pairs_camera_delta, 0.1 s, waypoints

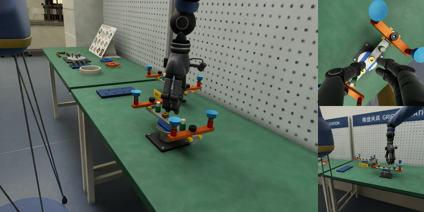R 54 -4 793, -6 92 38, -40 33 -86, 27, tips 0 -25 177, 15 24 178, -15 24 178. Base. Camera 446, 6 -92 -38

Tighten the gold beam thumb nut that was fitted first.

position x=+0 y=+0 z=-1 rotation rx=+0.0 ry=+0.2 rz=+0.1 grip=+1 thumb thumb_x=+0 thumb_y=+0 thumb_z=+0 index index_x=+0 index_y=+0 index_z=+0 middle middle_x=+0 middle_y=+0 middle_z=+0 | base forward=+0 left=+0 turn_left=+0.0
